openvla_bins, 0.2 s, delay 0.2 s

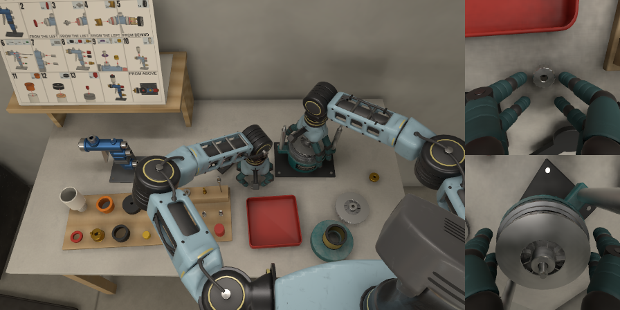R 229 -31 1082, 4 49 87, -60 -69 41, 112, tips 19 -70 129, 19 71 129, -19 70 129, -19 -70 129. L 70 72 1123, 4 49 87, -100 1 4, 39, tips 19 28 131, 19 -27 131, -19 -25 131, -19 25 131. Base. Camera 1032, -4 -49 -87

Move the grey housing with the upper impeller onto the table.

128 128 128 128 128 128 212 128 131 130 128 124 130 128 124 130 128 131 130 128 128 128 128 128 128 88 128 128 128 128 128 128 128 128 128 128 128 128 128 128 128
